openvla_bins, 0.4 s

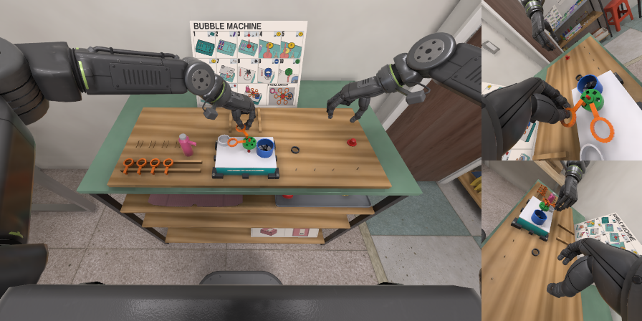R 288 -125 533, -1 58 82, -93 -30 21, 46, tips 13 10 104, 20 69 105, 5 69 106, -8 34 56, -18 34 49. L 11 -103 555, 8 56 83, -95 29 -11, 0, tips 12 -34 105, 20 -45 106, 6 -45 106, -8 -35 50, -18 -34 45. Base. Head 0 54. Camera 523, 0 -58 -82

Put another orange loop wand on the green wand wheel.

128 128 128 128 128 128 146 128 128 128 128 128 128 128 128 128 128 128 128 128 128 128 128 131 132 128 128 128 0 128 128 128 128 128 128 128 128 128 128 128 128 128 128 128 128 128 128 128 128
